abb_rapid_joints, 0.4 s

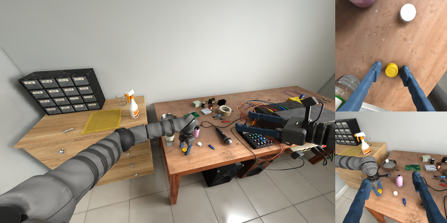R joints 14 48 12 131 -121 85 -37, 499 -245 361, 62 67 -41, 75 -66 4, 99. L joints 62 8 -78 72 -153 107 154, 551 -18 16, 1 0 -100, -80 -60 -1, 47. Camera 105 15 679, 77 14 -62, 18 -98 0
T_ROB_R: MoveAbsJ [14.3,48.2,12.0,130.8,-120.7,84.5,-37.2], vmax, fine, tool0;
T_ROB_R: g_MoveTo 99.0;
T_ROB_L: MoveAbsJ [61.9,7.8,-77.7,72.0,-153.5,107.5,153.9], vmax, fine, tool0;
T_ROB_L: g_MoveTo 46.8;

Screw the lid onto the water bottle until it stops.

T_ROB_L: MoveAbsJ [61.9,7.8,-77.7,72.0,-153.5,107.4,153.7], vmax, fine, tool0;
T_ROB_L: g_MoveTo 6.8;
